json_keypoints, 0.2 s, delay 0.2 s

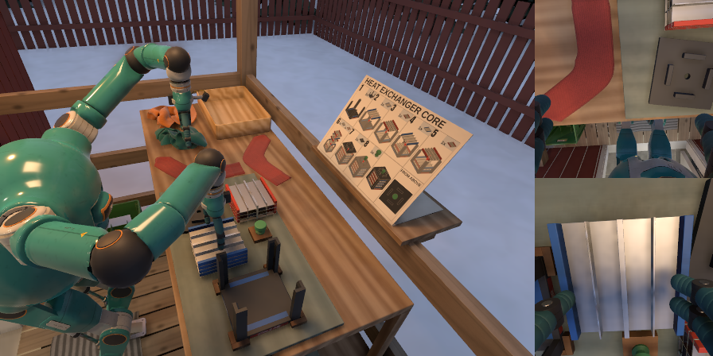R 481 -195 104, 0 0 -100, -11 99 0, 87, tips 0 -54 146, 12 50 147, -12 50 147. L 439 134 244, 0 0 -100, 0 -100 0, 126, tips 0 75 145, 12 -74 147, -12 -74 147. Camera 436 -808 770, 23 75 -61, 96 -26 4
{"right": {"points": [481.1, -194.6, 223.8, 487.3, -248.1, 104.0, 475.1, -141.8, 103.6], "thumb": [0.0, -53.8, 145.8], "index": [11.5, 50.4, 146.8], "middle": [-11.5, 50.4, 146.8]}, "left": {"points": [438.5, 134.7, 364.3, 438.7, 61.2, 244.6, 438.8, 207.3, 243.9], "thumb": [0.0, 75.1, 145.4], "index": [11.5, -74.0, 146.6], "middle": [-11.5, -74.0, 146.6]}}

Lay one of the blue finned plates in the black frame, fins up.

{"right": {"points": [481.1, -195.1, 219.4, 486.6, -241.6, 99.5, 476.0, -149.2, 99.3], "thumb": [0.0, -44.4, 146.2], "index": [11.5, 42.5, 146.9], "middle": [-11.5, 42.5, 146.9]}, "left": {"points": [439.0, 137.8, 364.5, 439.0, 64.7, 244.5, 439.0, 210.8, 244.5]}}
